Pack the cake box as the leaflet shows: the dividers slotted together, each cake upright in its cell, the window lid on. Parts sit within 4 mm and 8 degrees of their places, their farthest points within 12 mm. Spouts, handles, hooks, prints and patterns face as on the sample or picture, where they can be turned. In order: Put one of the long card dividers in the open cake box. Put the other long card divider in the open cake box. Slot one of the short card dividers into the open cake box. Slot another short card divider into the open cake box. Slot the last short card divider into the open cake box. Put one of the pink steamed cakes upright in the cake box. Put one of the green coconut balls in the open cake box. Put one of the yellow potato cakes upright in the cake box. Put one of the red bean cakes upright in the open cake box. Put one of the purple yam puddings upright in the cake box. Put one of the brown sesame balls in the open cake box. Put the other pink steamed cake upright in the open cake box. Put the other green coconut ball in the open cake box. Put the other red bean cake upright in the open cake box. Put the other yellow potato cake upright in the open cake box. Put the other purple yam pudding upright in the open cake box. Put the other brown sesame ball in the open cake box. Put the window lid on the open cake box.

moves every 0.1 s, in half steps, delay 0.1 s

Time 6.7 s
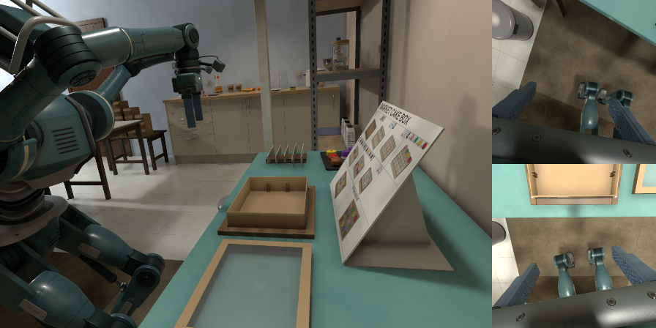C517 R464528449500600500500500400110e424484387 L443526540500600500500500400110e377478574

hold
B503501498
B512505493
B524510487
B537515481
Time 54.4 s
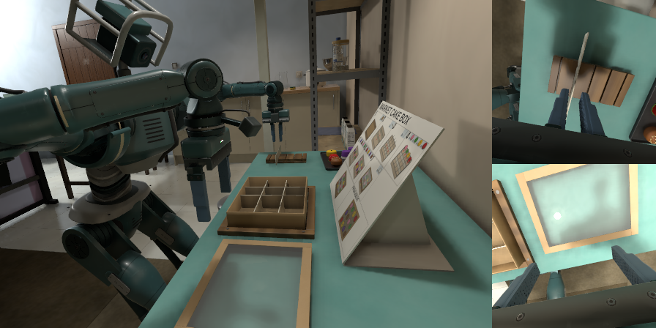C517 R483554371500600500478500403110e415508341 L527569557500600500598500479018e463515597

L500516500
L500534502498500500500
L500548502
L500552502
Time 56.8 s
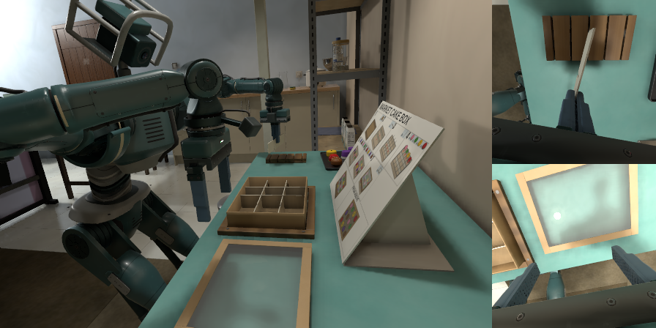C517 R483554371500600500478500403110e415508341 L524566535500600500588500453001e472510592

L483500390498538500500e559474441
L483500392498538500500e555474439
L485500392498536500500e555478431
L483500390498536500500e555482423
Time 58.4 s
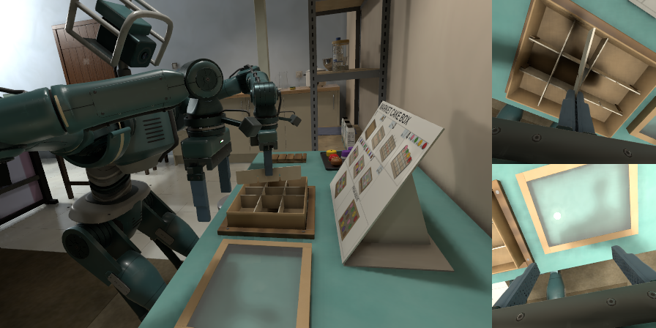C517 R483554371500600500478500403110e415508341 L511566441500600500499500400001e503503518

L489514414498530500500
L493514438500522500500
L496508468
L500502490498504498500
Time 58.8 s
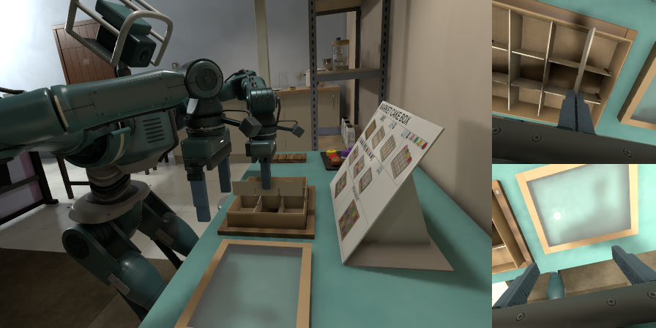C517 R483554371500600500478500403110e415508341 L508569425499600501479500402001e499507500

hold
hold
hold
hold
L502514500502498500500
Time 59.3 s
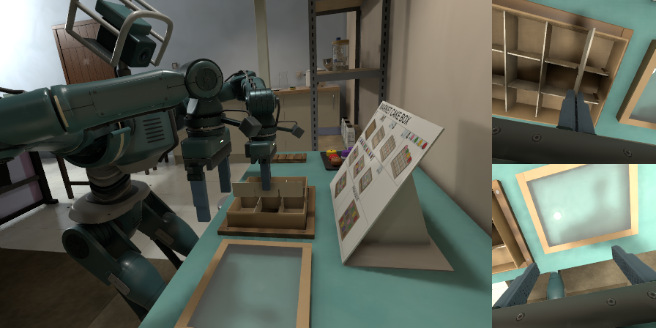C517 R483554371500600500478500403110e415508341 L508569424500600500478500402001e499508499

L504526500
L502532500
L502532500
L500532500
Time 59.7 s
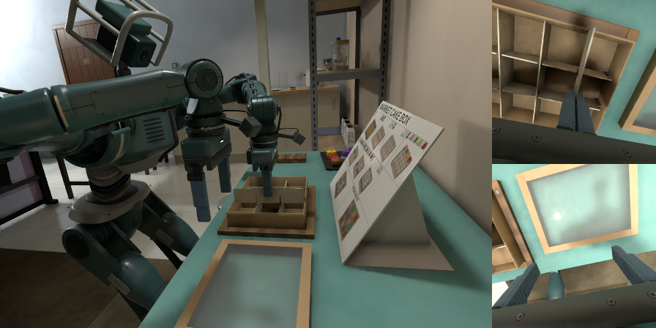C517 R483554371500600500478500403110e415508341 L509574424500600500479500402001e499510498

L500532500
L500530502
L500534502
L500532502e500510494
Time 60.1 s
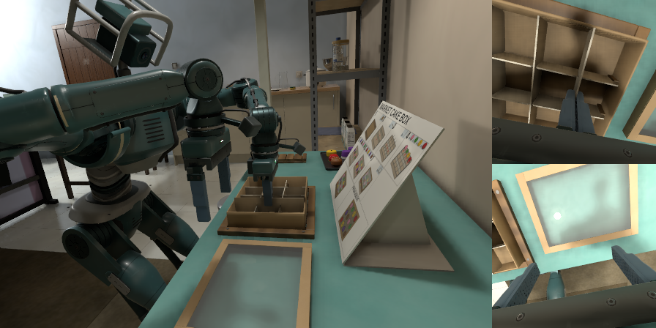C517 R483554371500600500478500403110e415508341 L509580424500600500479500402001e499514498

L500528500
L500518500
hold
hold
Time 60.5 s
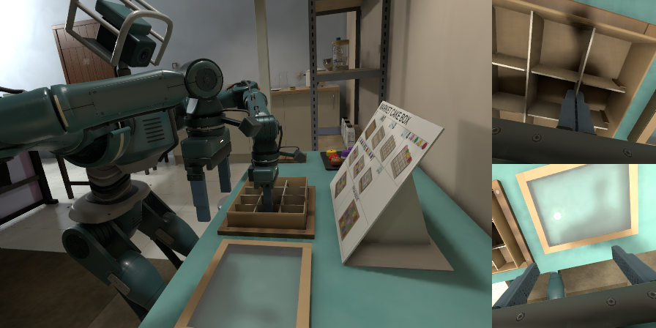C517 R483554371500600500478500403110e415508341 L509584424500600501479500402001e499516497

L500504500500500498513
hold
hold
hold
L500490500
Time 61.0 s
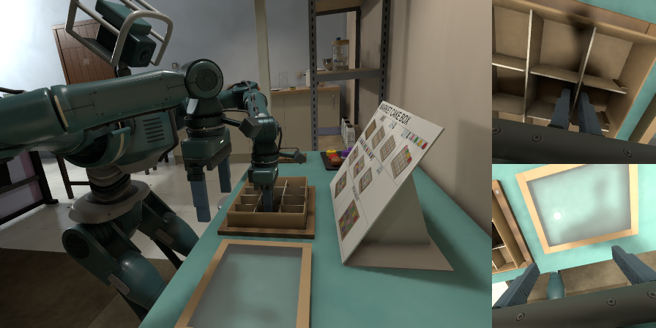C517 R483554371500600500478500403110e415508341 L509585424500600501479501402014e499516497

L502478500
L502460500
L500442500
L498430498
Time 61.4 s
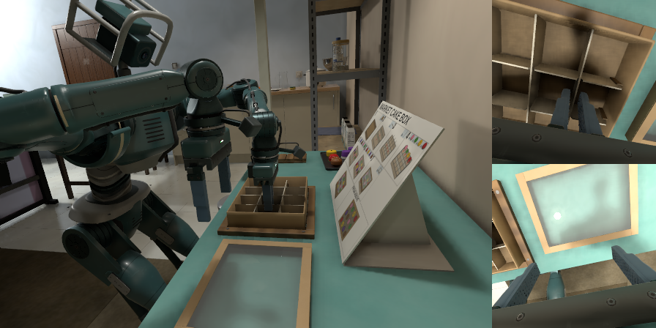C517 R483554371500600500478500403110e415508341 L509581424501600501479501402014e499514498

L494428496
L494442496500500502500e494470500
L496472498e496482500
L498494500e498492500
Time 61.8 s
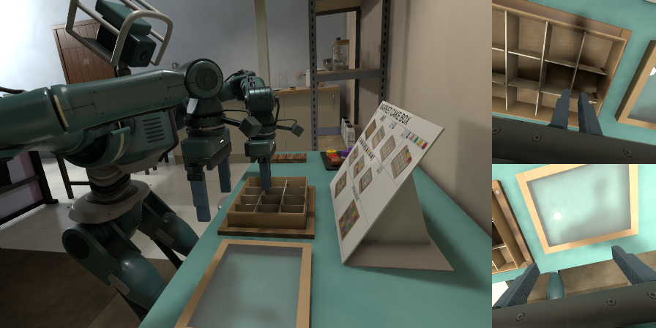C517 R483554371500600500478500403110e415508341 L508566424500600500479500402014e499507498

hold
hold
B499501498
B499504491
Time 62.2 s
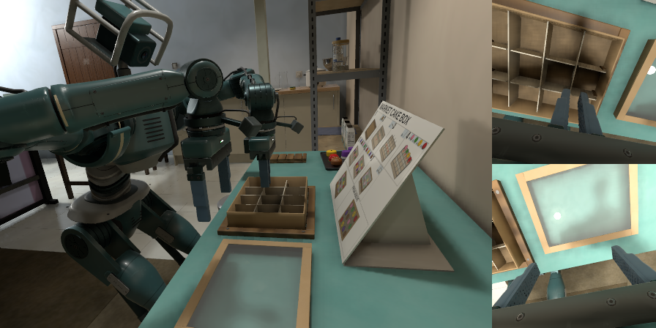C517 R483554371500600500478500403110e415508341 L508566424500600500479500402014e498506498

B498508482
B497514471
B496518462
B496523453
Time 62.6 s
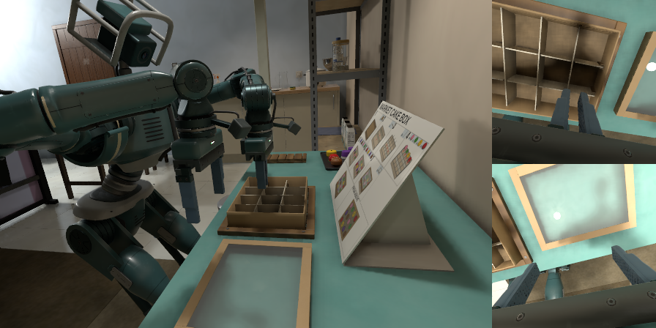C517 R478554371500600500473500404110e408508344 L505566422500600500474500403014e499506497

B496526446
B496530439
B495532432
B494535427
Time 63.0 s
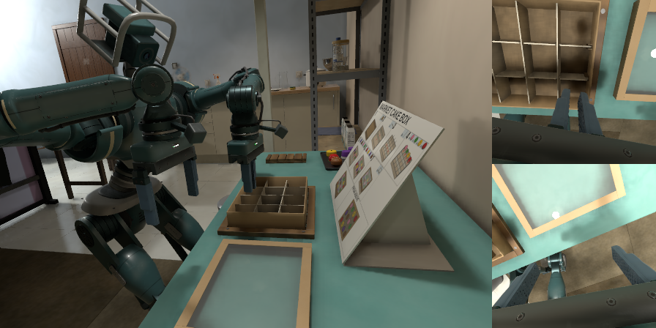C517 R462554371500600500458500409110e389508356 L497566418500600501459500409014e502506492

B494537422
B495539419
B495539419
B495539418
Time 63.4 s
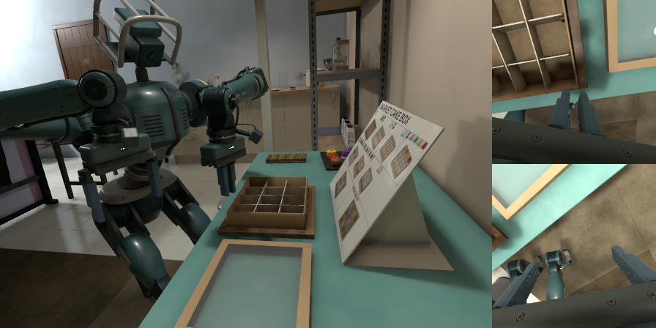C517 R438554377500600500439500421110e364508378 L483566414500600500440500420014e505506485

B494538419
B494537421
B495535427
B495534431
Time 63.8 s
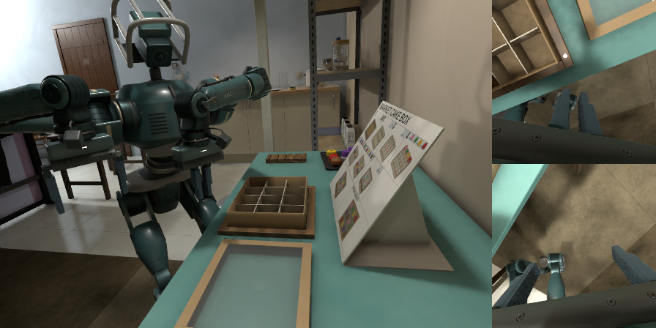C517 R416554388500600500422500438110e344508406 L468566414500600500423500437014e507506478

B495531437
B495527442
B496523450
B497519459
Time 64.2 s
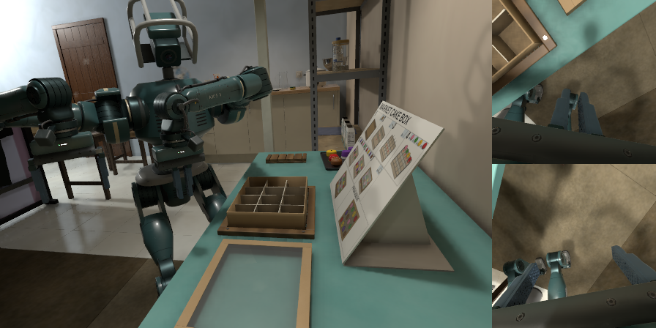C517 R400554401500600500411500454110e333508433 L457566416500600500412500453014e507506471

B497516468
B498511478
B499506488
hold
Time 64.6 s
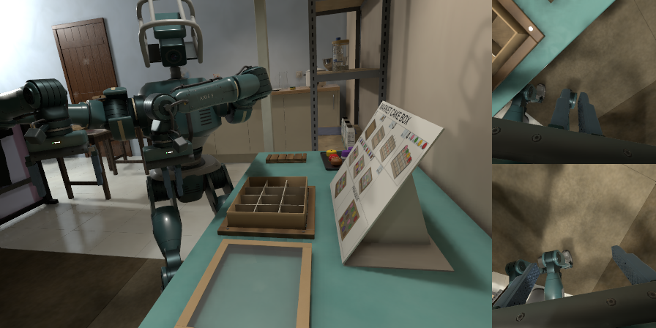C517 R393554408500600500407500463110e330508447 L451566418500600500408500462014e506506468

hold
hold
hold
L520500510500498500540
